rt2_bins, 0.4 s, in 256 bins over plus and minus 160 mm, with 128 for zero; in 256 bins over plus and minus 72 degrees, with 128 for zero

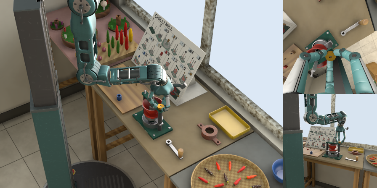R 366 -25 166, -1 -1 -100, -68 -74 1, 23, tips 0 -18 152, 18 10 152, -19 11 152. Base. Camera 38 -1448 1590, 12 72 -68, 99 -17 0

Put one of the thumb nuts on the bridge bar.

0 127 126 129 133 131 87 209 128 119 131 136 131 131 119 134 132 128 128 128
